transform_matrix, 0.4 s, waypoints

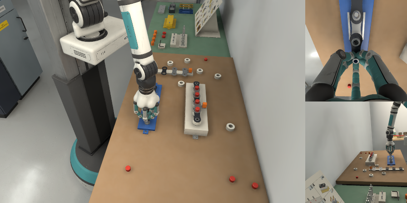R 432 -109 910, -1 0 -100, 87 -49 0, 11, tips 0 -14 146, 12 -4 146, 8 10 146, -9 11 146, -14 -5 146. Base. Camera 805 -648 1620, -39 61 -69, 85 53 0
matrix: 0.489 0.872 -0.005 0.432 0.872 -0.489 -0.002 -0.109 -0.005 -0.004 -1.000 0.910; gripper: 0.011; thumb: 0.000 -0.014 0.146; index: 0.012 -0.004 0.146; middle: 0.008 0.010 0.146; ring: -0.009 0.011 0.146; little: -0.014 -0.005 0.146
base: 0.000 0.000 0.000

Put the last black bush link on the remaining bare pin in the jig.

matrix: 0.498 0.867 0.005 0.431 0.867 -0.498 0.000 -0.108 0.002 0.004 -1.000 0.900; gripper: 0.001; thumb: 0.000 0.005 0.134; index: -0.013 -0.001 0.129; middle: -0.006 -0.008 0.131; ring: 0.005 -0.011 0.128; little: 0.012 0.004 0.128
